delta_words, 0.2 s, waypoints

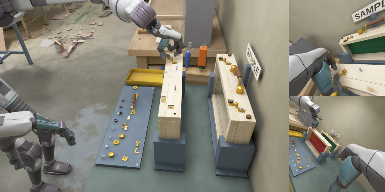R -281 437 360, 27 96 11, 90 -29 33, 119, tips 21 -14 152, 30 130 154, 6 130 155. L 95 519 949, 3 100 3, -88 4 -47, 8, tips 24 -38 134, 26 -78 135, 9 -55 92. Base. Camera 783, -4 62 79, 100 6 0

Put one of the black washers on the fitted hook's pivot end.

R right 0t500500500 L left 13 up 23 cw 1 open 1t500500500i500500500m500500500 B500500500
